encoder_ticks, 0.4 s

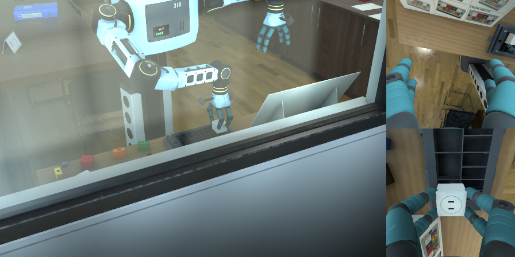R joints 60 4 -95 90 -120 84 99, 340 72 87, 0 0 -100, -98 18 0, 38, tips 19 -26 130, 19 28 131, -19 28 131, -19 -26 130. L joints 118 98 -103 133 -83 103 -54, 322 361 337, 0 0 -100, 0 -100 0, 112, tips 19 66 131, 19 -66 131, -19 -66 131, -19 66 131. Torso joints 788. Base. Camera 1537 -896 966, -71 49 -51, 59 81 -3
2733,2098,967,3073,684,2999,3177,38,19,-26,130,19,28,131,-19,28,131,-19,-26,130,3386,3159,879,3558,1108,3220,1436,112,19,66,131,19,-66,131,-19,-66,131,-19,66,131,788,0,0,2048

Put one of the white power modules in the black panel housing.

2733,2100,967,3072,684,2997,3173,23,19,7,115,19,-22,100,-19,-21,100,-19,21,101,3386,3159,879,3558,1108,3220,1436,112,19,66,131,19,-66,131,-19,-66,131,-19,66,131,788,0,0,2048
